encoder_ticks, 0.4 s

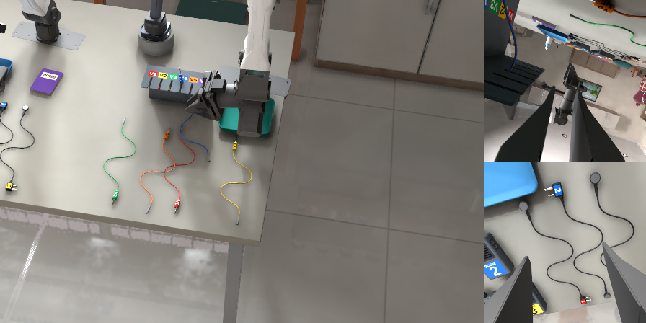R joints 0 26 72 83 89 -2, 399 -297 127, -1 2 -100, -3 100 2, 75. L joints -10 10 116 84 19 -112, 311 196 114, 1 -96 -28, 99 5 -16, 22. Camera 1633 581 1553, -63 -12 -77, -25 97 6
2050,2339,2864,2994,3061,2028,75,1931,2162,3371,3004,2266,773,22

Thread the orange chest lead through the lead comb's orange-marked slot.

2050,2339,2864,2994,3061,2028,75,1974,2360,3168,2989,2424,995,22
